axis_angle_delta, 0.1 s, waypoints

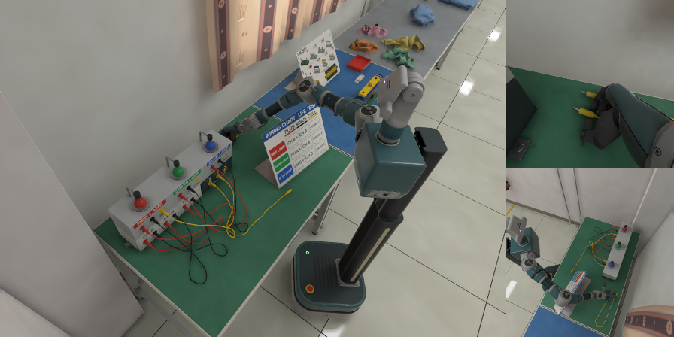R 652 -432 0, 30 35 -89, 74 -67 -1, 11, tips 17 29 106, 18 65 108, 6 44 74, -10 40 66, -21 39 60. Base. Camera 499 803 1249, 0 -65 -76, -100 -5 5

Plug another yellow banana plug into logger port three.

position: 0.0 0.0 -0.6; rotation: 0.50 -0.42 0.76 0.8; thumb: 0.0 0.0 0.0; index: 0.0 0.0 0.0; middle: 0.0 0.1 0.0; ring: 0.0 0.0 0.0; little: 0.1 0.0 0.0
base: 0.0 -0.1 0.0
